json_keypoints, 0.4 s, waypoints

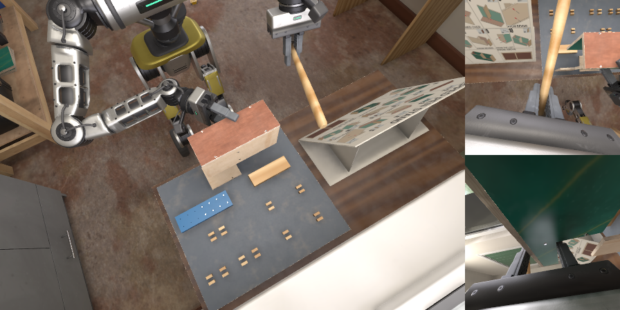R 473 28 239, 85 53 2, 1 2 -100, 47. L 424 227 311, 34 -6 -94, -27 -96 -3, 12. Base. Camera 754 -88 806, -33 11 -94, 47 88 -6
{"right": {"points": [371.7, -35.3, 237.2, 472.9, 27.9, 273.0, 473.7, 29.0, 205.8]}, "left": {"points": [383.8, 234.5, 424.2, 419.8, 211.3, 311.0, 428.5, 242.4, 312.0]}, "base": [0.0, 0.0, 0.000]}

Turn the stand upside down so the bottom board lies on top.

{"right": {"points": [369.9, -24.2, 230.3, 471.2, 39.6, 246.2, 471.6, 39.9, 219.3]}, "left": {"points": [383.2, 234.2, 425.1, 421.0, 216.9, 312.1, 426.3, 236.2, 312.7]}, "base": [0.1, 0.0, 0.000]}
